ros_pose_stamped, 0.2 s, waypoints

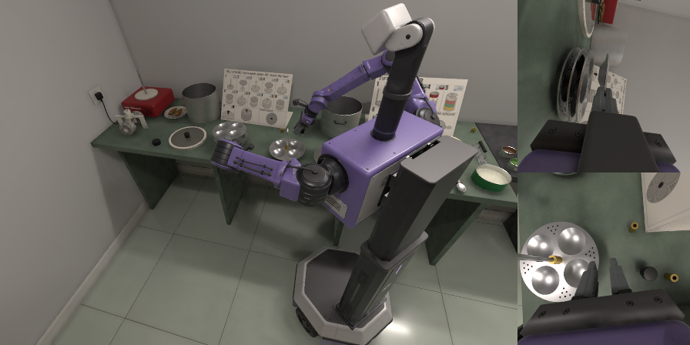R 583 -124 84, 38 31 -87, 70 -71 6, 24. L 726 210 88, 97 -22 -2, 2 -1 100, 3. Base. Camera -289 617 871, 63 -36 -69, -54 -84 -6
right_pose: {position: {x: 0.5827, y: -0.1242, z: 0.0842}, orientation: {x: -0.891, y: -0.376, z: -0.244, w: 0.069}}
right_gripper: {position: 0.0240}
left_pose: {position: {x: 0.7265, y: 0.2105, z: 0.0884}, orientation: {x: 0.561, y: 0.445, z: 0.437, w: 0.545}}
left_gripper: {position: 0.0027}
base: {forward: 0.0000, left: 0.0000, turn_left: 0.000}

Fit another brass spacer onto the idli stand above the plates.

right_pose: {position: {x: 0.6474, y: -0.1242, z: 0.0788}, orientation: {x: -0.921, y: -0.286, z: -0.259, w: 0.054}}
left_pose: {position: {x: 0.7262, y: 0.2106, z: 0.0886}, orientation: {x: 0.560, y: 0.444, z: 0.437, w: 0.546}}
left_gripper: {position: 0.0000}
